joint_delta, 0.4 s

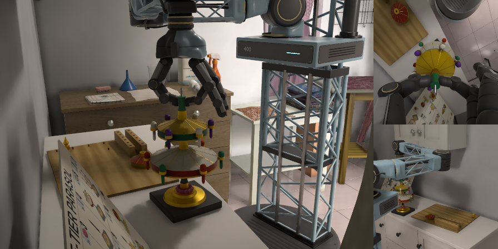R joints 29 90 97 102 -89 96 -56, 693 219 1066, 0 1 -100, -62 78 0, 11, tips 0 -19 157, 30 96 176, 0 15 159, -30 99 175. Torso joints 644. Base. Camera 1205 898 1283, -58 -76 -30, -79 61 -2

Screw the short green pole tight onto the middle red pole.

R496502495491499497873489t500506497i500498501m500488494r500500500 T504 B500500500
